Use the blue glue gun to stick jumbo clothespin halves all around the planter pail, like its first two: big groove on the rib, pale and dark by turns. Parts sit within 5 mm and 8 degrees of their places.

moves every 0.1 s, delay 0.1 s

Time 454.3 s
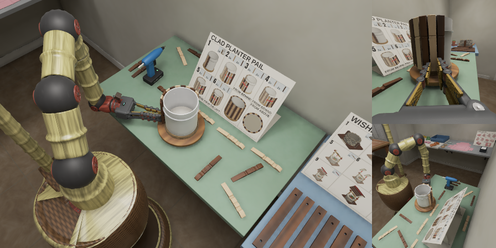C556 R470734419597501476476500403018e405629424

hold
R502498499
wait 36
R500499498500500500509
hold
hold
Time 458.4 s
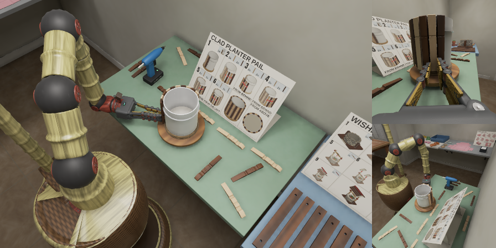C556 R471734419597501476476500403018e405629424

hold
hold
R500498499
R499498499
R496498500
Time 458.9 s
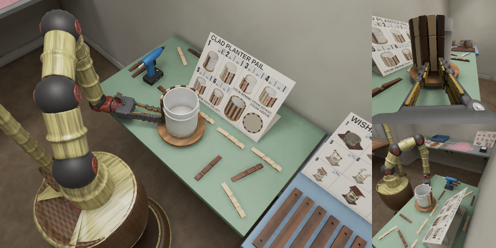C556 R471734419597501476476499403028e405630424

R489498501
R481498503
R477499505
R478499504
R485498502
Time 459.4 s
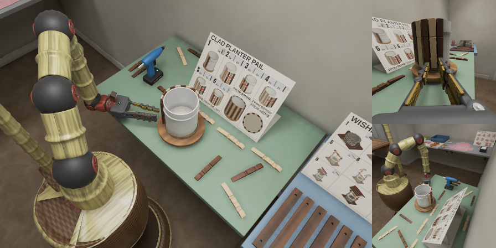C556 R465734421597501476476500403028e399630423

R494498500
hold
R501499499
hold
hold
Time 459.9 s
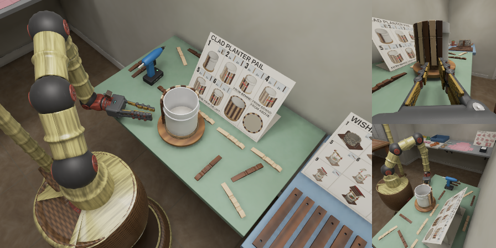C556 R460734422597501476476499403028e397630423

R499491494502503504472
R499482488503506510500
R498468481506511517500
R497458475508515522500
R496452472511517525500
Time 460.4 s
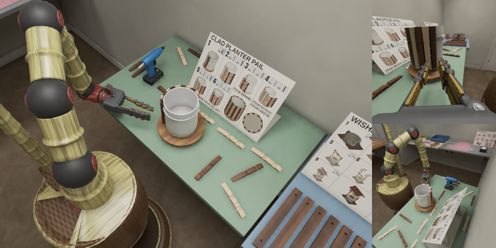C556 R459725417592519467466500406026e400616413

R495451471513518526500
R496451472515519526500
R499452474517521527500
R506459480520522527500
R516470490523522526500
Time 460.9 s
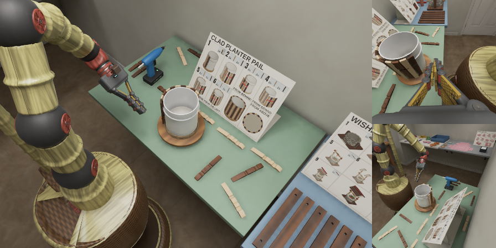C556 R458701403557568454437500422000e416582365

R522480499524521524500
R526486504525520521500
R527489506526520518500
R526493506526518515500
R522500505522515511500
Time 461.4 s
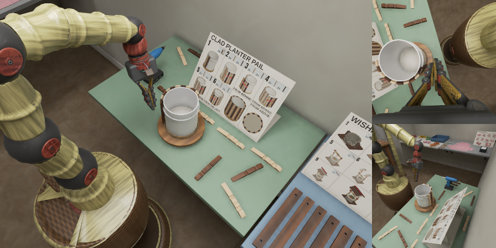C556 R469693404513596477415499448000e417577338

R515509503516512506500
R507516503508508502500
R500517503502506500500
R497511504500506499500
R497505505500508499500
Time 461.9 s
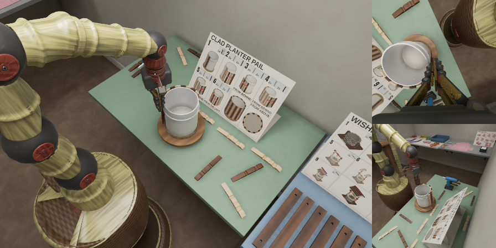C556 R476699407500600500406499467000e418577337

R497501504500509500500
R498499506500511500500
R498499508501513500500
R498499511501516500500
R499498511500518500500
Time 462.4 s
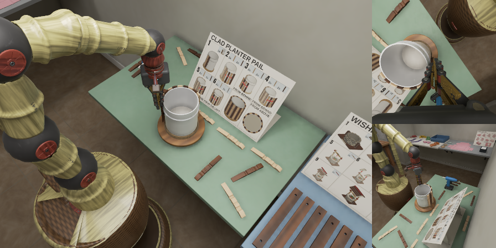C556 R475700411500600500401500486000e419577340

R500498512500518500500
R500499512500517500500
R501499511501516500500
R501499508501514500500
R501498505501511500500
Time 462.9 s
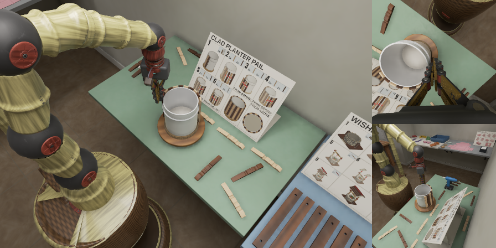C556 R475700418500600500402500518000e422577344

R501498503500506500500
R501497500500503500500
R500496498
R500490497
R500480497
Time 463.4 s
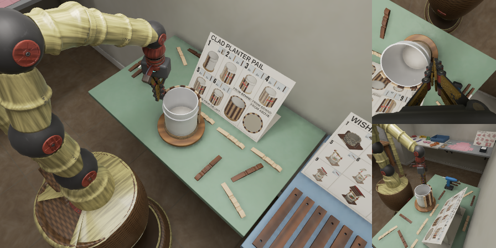C556 R475699419500600500403500526000e423578345

R506471501
R516467507
R528466515
R537468521
R541470523
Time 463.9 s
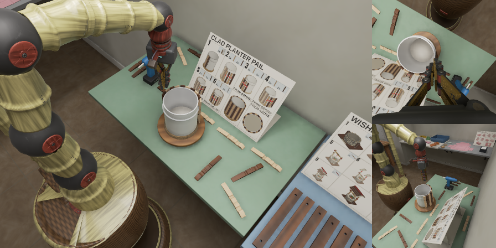C556 R483684423500600500403500526000e423577344

R541472523
R535475519
R525482513
R515489507
hold
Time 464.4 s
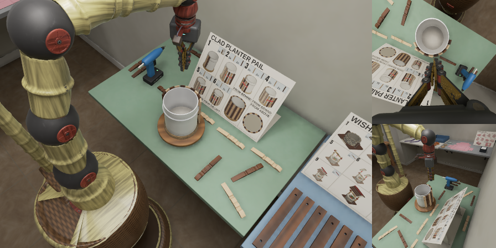C556 R500673433499600500403500526000e433579355

R502498499
R500498499
hold
hold
hold
R500499498
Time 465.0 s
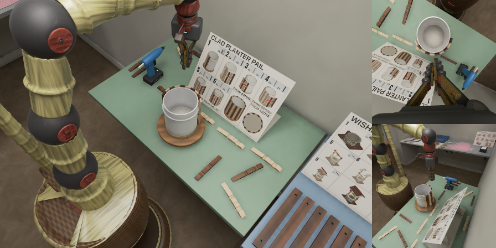C556 R501672434500600500403500526000e434579356

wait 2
R501501493500507500540
R502504486500516500500
R503507475500530500500
R504510467500541500500
R505512462500548500500
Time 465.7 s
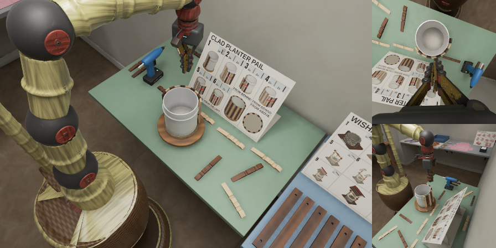C556 R502674430500600500409500541000e433579354

R506513460500551499500
R505513459500552499500
R505513460500552500500
R505513460500552500500
R505514459499552500500
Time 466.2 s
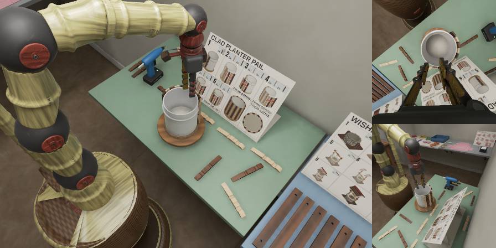C556 R505682409500600501484499599036e428578346

R505518459499551500500
R505524459499551500500e501497496
R505532460499552499500
R505537460499552499500
R504541460499552500500
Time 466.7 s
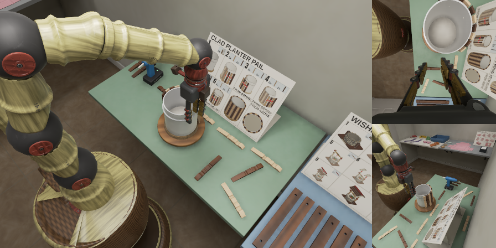C556 R508694388500600501570500571040e427577342

R505541460499552500500
R505541460499551499500
R504541460499551499500
R504541461499551499500
R504541462499549499500
